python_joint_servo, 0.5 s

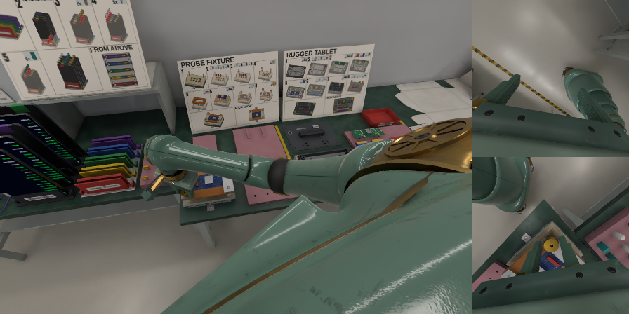R joints 36 12 -46 96 84 -139 -19, 421 -84 76, 0 -1 -100, 86 52 0, 34. L joints -3 112 -22 118 114 -62 40, 322 471 199, 0 0 -100, 0 -100 0, 110. Torso joints 371. Base. Head -38 53. Camera 112 -45 624, 47 -37 -80, -62 -79 0
right.servo_j([0.623, 0.214, -0.807, 1.684, 1.462, -2.422, -0.323])
right.gripper.move(0.034)
left.servo_j([-0.058, 1.959, -0.386, 2.065, 1.986, -1.078, 0.696])
left.gripper.move(0.110)
torso.move(0.371)
base.move(0.000, 0.000, 0.000)
head.move(-0.664, 0.933)

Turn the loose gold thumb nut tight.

right.servo_j([0.668, 0.255, -0.874, 1.687, 1.482, -2.351, -1.532])
head.move(-0.662, 0.933)
